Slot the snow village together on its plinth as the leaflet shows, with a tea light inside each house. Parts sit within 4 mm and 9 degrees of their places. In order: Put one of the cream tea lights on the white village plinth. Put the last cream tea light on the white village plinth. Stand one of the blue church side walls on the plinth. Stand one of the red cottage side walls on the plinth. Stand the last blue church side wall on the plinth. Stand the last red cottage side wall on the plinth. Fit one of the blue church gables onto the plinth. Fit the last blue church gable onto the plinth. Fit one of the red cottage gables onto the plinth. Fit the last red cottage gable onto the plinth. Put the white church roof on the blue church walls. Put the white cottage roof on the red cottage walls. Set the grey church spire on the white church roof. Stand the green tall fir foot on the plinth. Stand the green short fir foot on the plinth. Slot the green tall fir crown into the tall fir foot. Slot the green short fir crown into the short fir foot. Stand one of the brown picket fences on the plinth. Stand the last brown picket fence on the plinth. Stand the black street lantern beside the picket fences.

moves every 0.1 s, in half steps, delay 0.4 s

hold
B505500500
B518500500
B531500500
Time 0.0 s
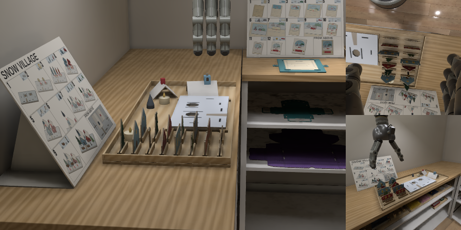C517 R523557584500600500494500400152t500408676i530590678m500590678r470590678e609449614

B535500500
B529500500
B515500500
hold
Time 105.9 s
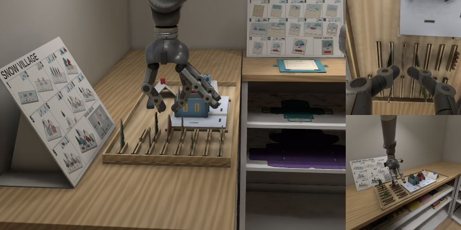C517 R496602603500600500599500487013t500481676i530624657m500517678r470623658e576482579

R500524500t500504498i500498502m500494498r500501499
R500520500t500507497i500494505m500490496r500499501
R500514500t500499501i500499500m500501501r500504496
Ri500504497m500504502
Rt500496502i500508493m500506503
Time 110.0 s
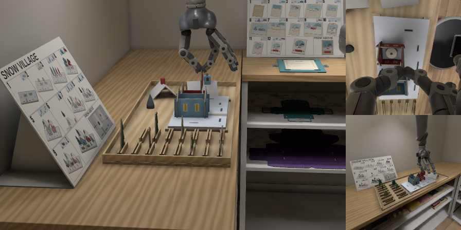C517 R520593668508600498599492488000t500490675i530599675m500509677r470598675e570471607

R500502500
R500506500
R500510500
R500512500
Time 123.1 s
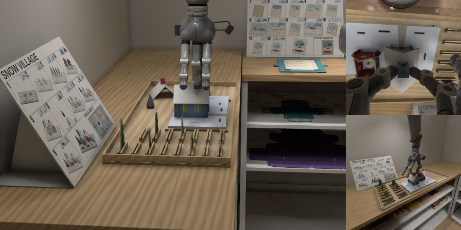C517 R517595645499600494488493401022t500476675i530595676m500521678r470602674e576473590

R500498500i500512490m500499500r500512490
R500488500500496500500t500504499i500505496m500492498r500508493
R501476503500488500500t500502500i500503497m500498500r500506494
R498460506500478500500t500505499i500502498m500492498r500501500
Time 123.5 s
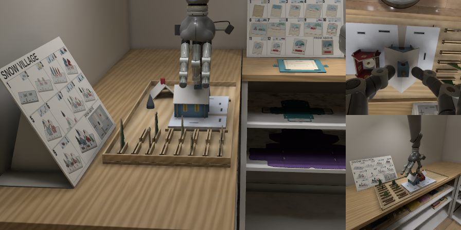C517 R517595645499600494488493401031t500472675i530615665m500526678r470614666e576473590

R495450511500470500500t500500501i500504496m500502501r500502498
R491450523500466500500i500505496
R486454534500464500500i500503497
R480466544500464500500i500505496
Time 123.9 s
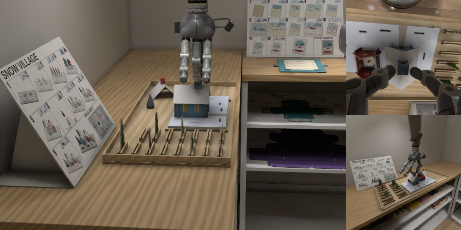C517 R517591645500600494494494400025t500474675i530621661m500522677r470623658e578470591

R478476550500464500500i500502498
R477486555501464498500
R477494555500464500500
R477500555500464500500
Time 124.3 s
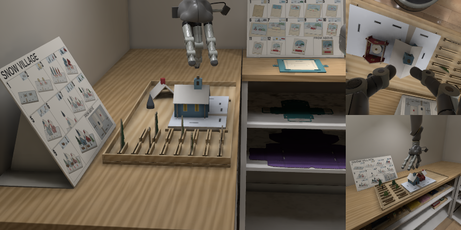C517 R514580651501600494520494402026t500474676i530623659m500523678r470624657e578467597

R478504557500464500500
R476508556500464500500
R476510556502464501500
R478514553501464503500
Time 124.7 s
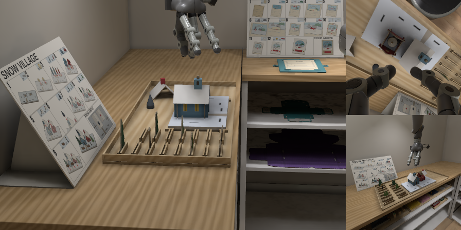C517 R509578662503600494547493412027t500474676i530625657m500524678r470624657e572470606

R478514553499464502500
R478516553500464500500
R476518554502464501500
R477520552501464503500
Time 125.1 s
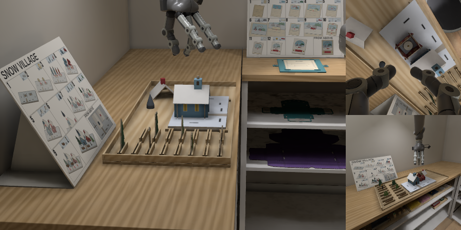C517 R504580675505600495570493429027t500474676i530625657m500524678r470624657e565475615

R478518553501464503500
R479520551502464501500
R479524551502464501500
R479528549500464500500
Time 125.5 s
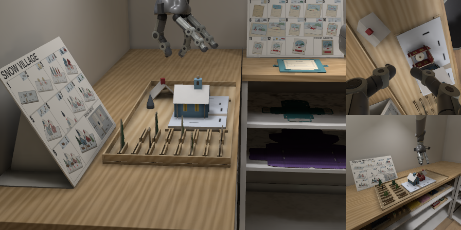C517 R499584687506600497587493451027t500474676i530625657m500524678r470624657e560481625

R479530549500464500500
R481536545501464503500
R483540539501466503500
R489544531501466503500
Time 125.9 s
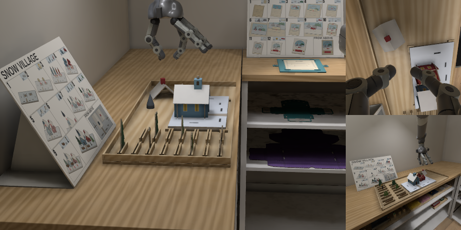C517 R494589698507600498597493478027t500474676i530625657m500524678r470624657e555489635

R490546522502468501500
R494538513502478501500
R498526503502488501500
R500512500
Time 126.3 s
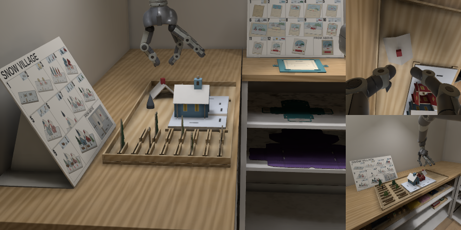C517 R490597708507600500600493505027t500474676i530625657m500524678r470624657e552498643

hold
hold
R501506498
R501514498
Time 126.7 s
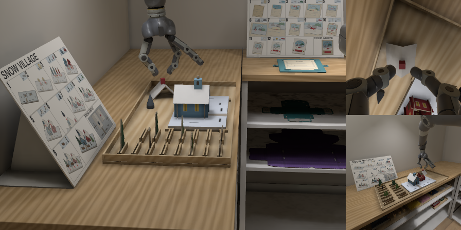C517 R489604710507600502598493520027t500474676i530625657m500524678r470624657e551502644

R501520498
R500524500
R500520500
R500514500
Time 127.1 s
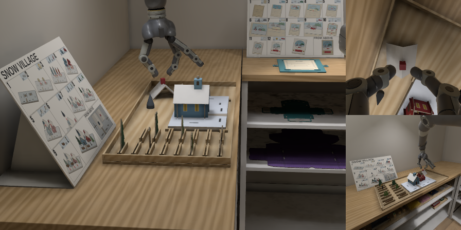C517 R489605710507600502598493520027t500474676i530625657m500524678r470624657e551502644

hold
hold
hold
Rt500505500m500495500
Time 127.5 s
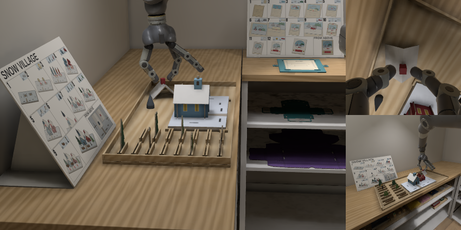C517 R489610710507600502598493520027t500474676i530625657m500524678r470624657e550504644

hold
Rt500505500m500495500
Rt500505500m500495500
Rt500505500m500495500
Rt500505500m500495500
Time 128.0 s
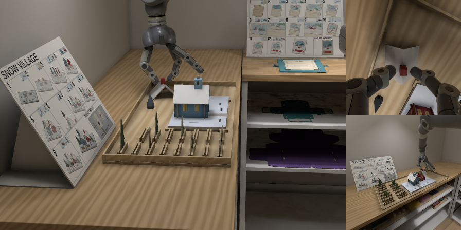C517 R489610710507600502598493520023t500475676i530625657m500522678r470624657e550504644

Rt500505500m500495500
Rt500510496i500497503m500484493r500498502
Rt500520490i500493506m500469483r500496504
Rt500529484m500457473r500493506
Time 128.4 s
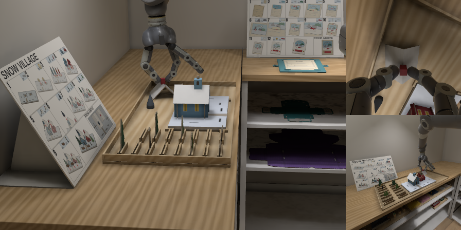C517 R489610710507600502598493520012t500481676i530625657m500516678r470624657e550504644

R500494500500498500500t500528485i500492506m500459474r500492506
R501484498497494501500t500528485i500492506m500458473r500492506
R503470495497486501500i500492506r500492506
R506456492498476499500i500492505r500492505
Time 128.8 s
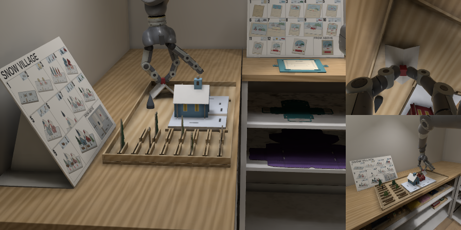C517 R489610710507600502598493520007t500484675i530619662m500514678r470621660e550504644

R510450482498470499500i500492505r500492505
R515450474497466498500i500492505r500492505
R519454465497466498500i500492505r500492505
R523460460497466498500i500493504r500492504
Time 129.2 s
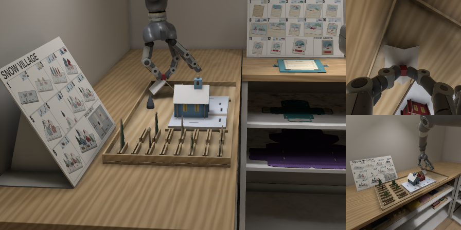C517 R490604709507600501595493530007t500484675i530610668m500514678r470611667e552500643

R526466455497464498500i500496502r500491504
R527470453498464496500
R528474451498466496500i500498500r500496502
R527476450496466495500
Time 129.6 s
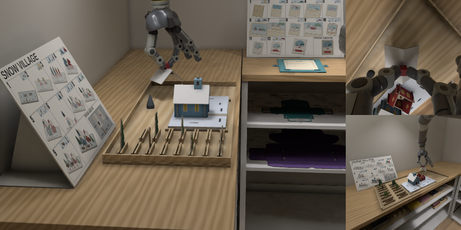C517 R494594701507600501584494554007t500484675i530601674m500514678r470601673e555489637

R529478450496466495500t500527486i500497501
R529482450498466496500
R531486448498466496500
R531490448498464496500e524472461
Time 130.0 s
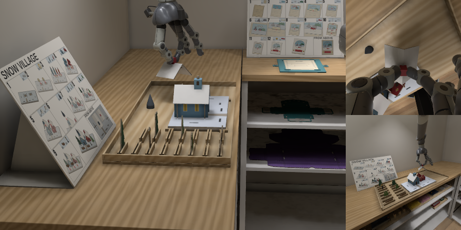C517 R500588691509600501566494575007t500484675i530597675m500514678r470595676e561480628

R528500449498464496500e522478461
R528510449499466494500e519482469
R525524456499468494500
R518538471498468496500
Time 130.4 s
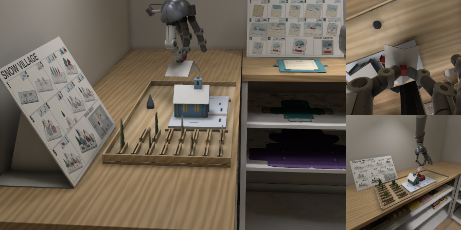C517 R507585679510599502543494590007t500484675i530596676m500514678r470595676e567472620

R510540482499474497500
R503532492499484497500
R501518498
R502506501500498500500
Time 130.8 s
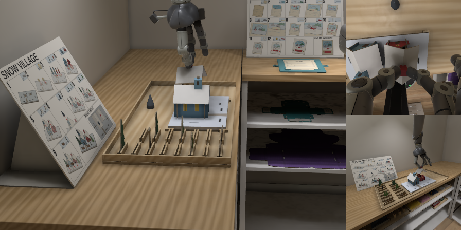C517 R512590670512599504519493598007t500484675i530595676m500514678r470595676e569470615

R500500500
hold
hold
R501504498502500501500
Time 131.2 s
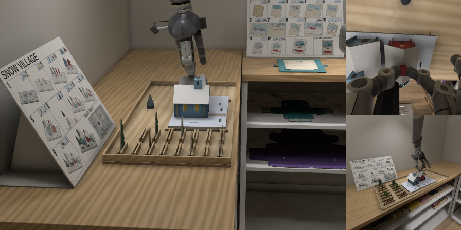C517 R512595669513599505511493599007t500484675i530595676m500514678r470595676e568471614

R502508497506500502500
R502508497
R500508500
R496506502
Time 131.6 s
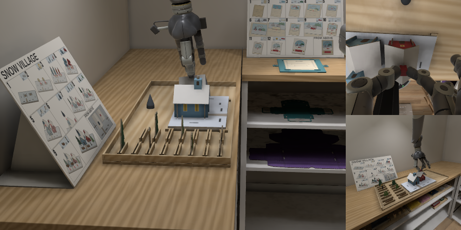C517 R512595669513599506511493599007t500484675i530595676m500514678r470595676e568471614

R494504501
R498504499499500504500
R503506499502500508500
R507508500501500513500
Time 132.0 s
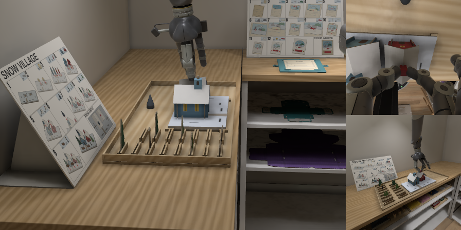C517 R512597669512599508511491599007t500484675i530595676m500514678r470595676e567472613

R508510498501500516500
R507510500501500513500
R506508499502500508500
hold
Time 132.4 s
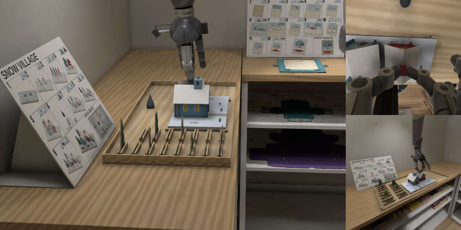C517 R512598669507599508511491599007t500484675i530595676m500514678r470595676e569471612

hold
hold
hold
hold
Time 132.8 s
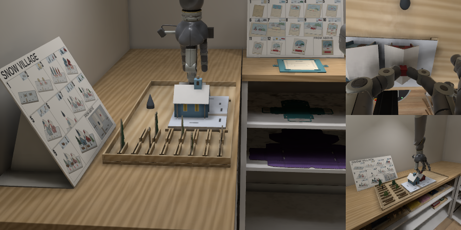C517 R513600669500600509512491599007t500484675i530595676m500514677r470595676e571468612

hold
R500502500
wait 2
Rt500514494m500476489
R500500500t500499500m500499500
R500498500t500498500m500501500
R498496499t500498500m500502500
Rt500497500m500503500
R500498500t500494500i500508496m500506500r500509496
Rt500494500i500517491r500519490
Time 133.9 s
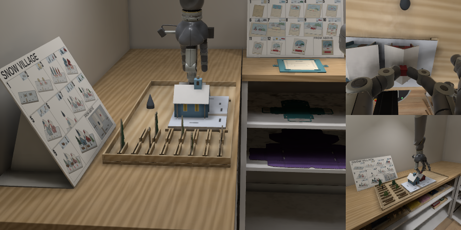C517 R513600669500600509512491599010t500483675i530595676m500516678r470595676e571468612

Rt500496500i500517490r500520488
Ri500516489r500516489
Ri500514490r500512490
R500498500t500496500i500511492m500504500r500509493
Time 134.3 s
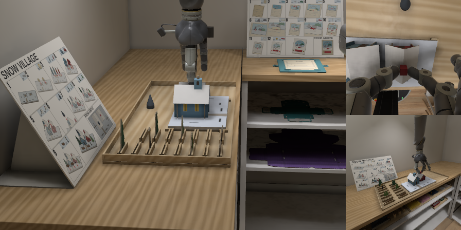C517 R513599669500600509512491599019t500478676i530599674m500520678r470599674e571468612

R500490500t500493500m500507500r500506495
R497482501500502500500i500502498
R483476503498506499500i500501499r500501499
R464476507498508499500i500503497
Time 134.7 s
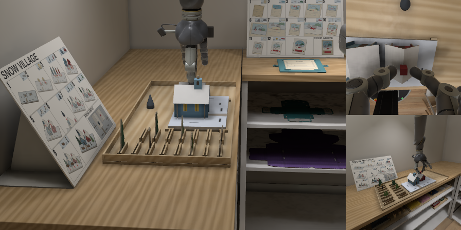C517 R513599669500600509512491599024t500476676i530620661m500523678r470620661e571468612

R442488511497512501500
R428504514497514501500
R418518514497514501500
R413526513497516501500
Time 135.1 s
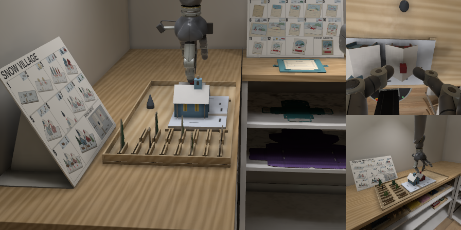C517 R511595669501600509515491599037t500469676i530622660m500529678r470624657e571468612

R421534514497516501500
R433538513496514502500
R453540509498512503500
R472538505498508503500
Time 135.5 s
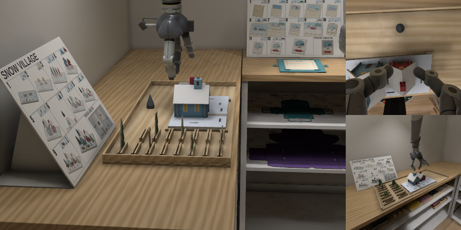C517 R494597672502600507525493596037t500469676i530622659m500529678r470624657e561480617

R487532501499506502500
R494522501
R497510501
hold
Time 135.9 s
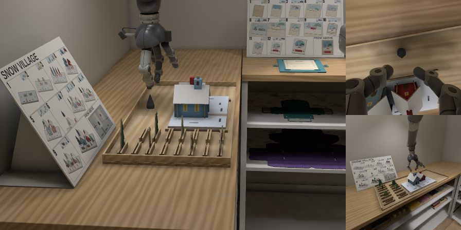C517 R482605674503600504535495593037t500469676i530622659m500529678r470624657e554493623

hold
hold
hold
R500508500
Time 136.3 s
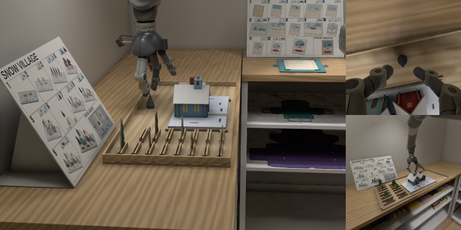C517 R480609674502600504537495593037t500469676i530622659m500529678r470624657e553495624

R502516501
R502526501
R500532500
R500536500
R500534500
